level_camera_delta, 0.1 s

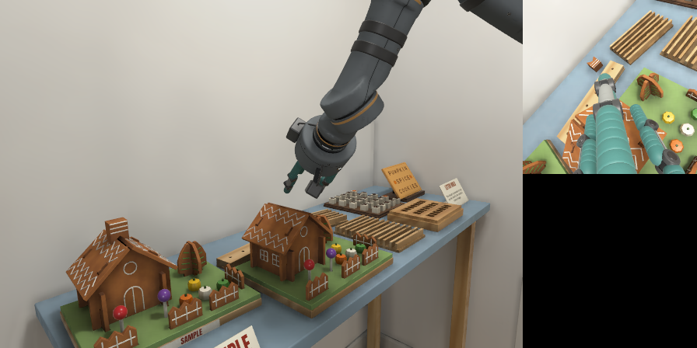R 84 175 774, -18 58 79, 89 -25 38, 53. Base. Camera 381, -1 19 98, 100 4 0

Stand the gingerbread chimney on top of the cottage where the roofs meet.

R493507522491511513500 B500500500
